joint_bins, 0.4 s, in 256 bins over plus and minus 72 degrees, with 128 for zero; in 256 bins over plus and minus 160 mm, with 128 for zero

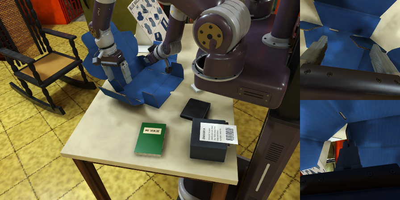R joints -30 27 87 53 -123 47 159, 488 -95 71, 77 -25 -58, 23 97 -12, 2. L joints -7 55 13 79 1 43 -85, 484 131 106, -18 0 -98, 98 -3 -18, 94. Torso joints 771. Base. Camera -72 679 634, 45 -60 -66, -85 -52 -11

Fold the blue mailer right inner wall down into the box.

127 127 128 129 129 129 128 86 128 128 128 128 129 128 127 255 128 128 128 128
